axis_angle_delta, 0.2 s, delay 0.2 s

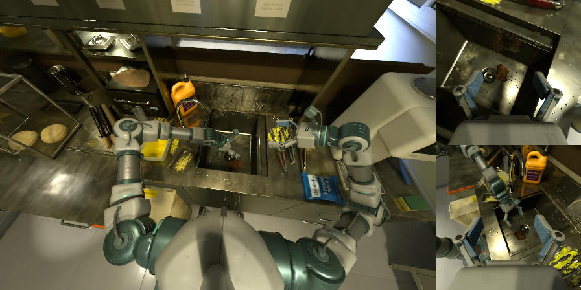R 412 -151 1232, 30 83 -47, 94 -35 -1, 96. L 497 -35 948, 24 -62 -75, -93 -36 0, 94. Base. Camera 72 7 1669, 51 7 -86, 13 -99 0

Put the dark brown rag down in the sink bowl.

done
